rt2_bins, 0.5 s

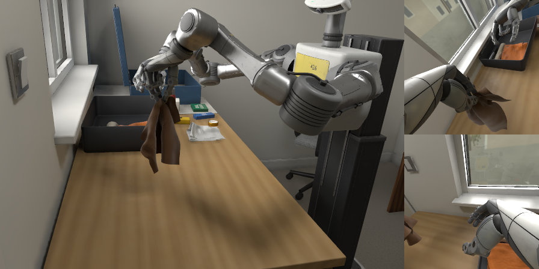R 680 -132 264, 4 61 -79, 100 -6 0, 49, tips 13 18 134, 26 83 135, 7 84 135, -11 43 71. L 673 137 299, 0 0 -100, -80 60 0, 0, tips 18 -46 132, 25 -62 135, 7 -59 135, -11 -46 60. Base. Camera 791 1065 551, -24 -90 -36, -97 23 5

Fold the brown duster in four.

0 123 162 124 163 125 118 134 128 128 128 128 128 128 128 128 128 128 128 128 137 129 129 127 129 175 255 128 128 128 128 128 128 128 128 128 128 128 128 128 128 128
